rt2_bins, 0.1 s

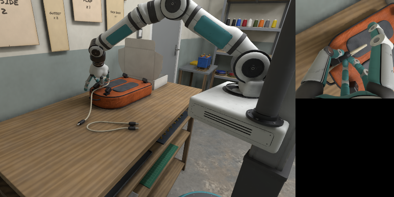R 767 231 126, 44 -25 -86, -86 -39 -33, 12, tips 0 -16 145, 89 -29 145, 7 11 145, -5 11 144, -89 -29 145. Base. Camera -123 714 452, 65 -65 -39, -69 -72 5

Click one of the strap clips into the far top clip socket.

0 128 128 128 128 128 128 255 128 126 130 128 128 129 130 130 130 128 129 129 129 129 129 128 128 128
